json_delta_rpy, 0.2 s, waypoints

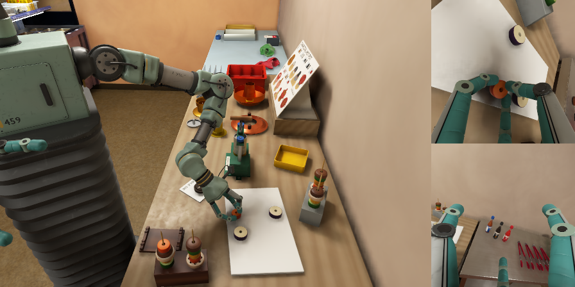R 500 -5 506, 63 77 -7, 76 -63 -14, 142, tips 0 -82 147, 71 41 147, -71 41 147. L 357 483 37, 53 45 -72, 55 46 69, 22, tips 0 13 141, 21 -5 145, -21 -6 145. Base. Camera 886 129 764, -73 38 -57, 47 88 -2

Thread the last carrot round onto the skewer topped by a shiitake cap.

{"right": {"position": {"x": -0.1, "y": -0.1, "z": 0.0}, "rotation": {"roll": -0.1, "pitch": 0.0, "yaw": 0.0}}, "left": {"position": {"x": 0.1, "y": 0.1, "z": 0.1}, "grip": 0.04, "thumb": {"thumb_x": 0.0, "thumb_y": -1.2, "thumb_z": -0.8}, "index": {"index_x": -18.0, "index_y": 2.4, "index_z": -7.6}, "middle": {"middle_x": 17.0, "middle_y": 3.0, "middle_z": -7.0}}, "base": {"forward": 0.0, "left": 0.2, "turn_left": 0.0}}
